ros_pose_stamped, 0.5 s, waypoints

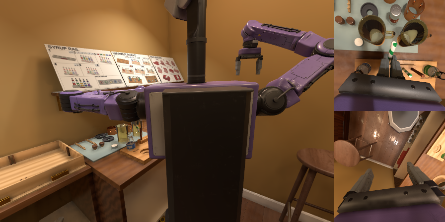R 378 -313 425, 0 0 -100, 0 100 0, 94. L 407 338 145, 26 32 -91, 76 -65 -1, 10. Base. Camera -479 62 428, 97 8 -23, 7 -100 -4
right_pose: {position: {x: 0.3785, y: -0.3126, z: 0.4246}, orientation: {x: -0.001, y: 1.000, z: 0.000, w: 0.000}}
right_gripper: {position: 0.0940}
left_pose: {position: {x: 0.4072, y: 0.3375, z: 0.1448}, orientation: {x: -0.888, y: -0.408, z: -0.189, w: 0.092}}
left_gripper: {position: 0.0097}
base: {forward: 0.0000, left: 0.0000, turn_left: 0.000}

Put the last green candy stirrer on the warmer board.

right_pose: {position: {x: 0.3787, y: -0.3130, z: 0.4244}, orientation: {x: -0.001, y: 1.000, z: 0.001, w: 0.000}}
left_pose: {position: {x: 0.4055, y: 0.2772, z: 0.1212}, orientation: {x: -0.793, y: -0.471, z: -0.332, w: 0.198}}
left_gripper: {position: 0.0001}
base: {forward: 0.0002, left: 0.0000, turn_left: 0.000}
